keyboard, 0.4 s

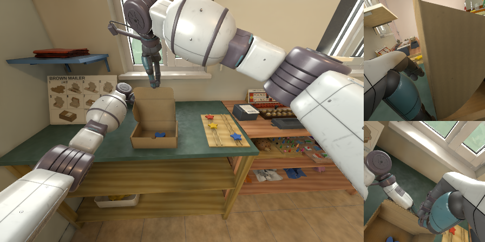R -124 160 563, 2 100 -6, 0 6 100, 0, tips 21 48 153, 31 63 154, 7 58 152. L -146 401 612, 34 90 -26, -94 33 -8, 116, tips 21 10 153, 30 -126 155, 6 -126 154. Base. Head -3 33. Camera 446, 0 54 84, 100 0 0

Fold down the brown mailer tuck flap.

R> f20 s31 i24 thumb 0 4 -2 index -1 -2 0 middle -1 -1 -1 L> x1
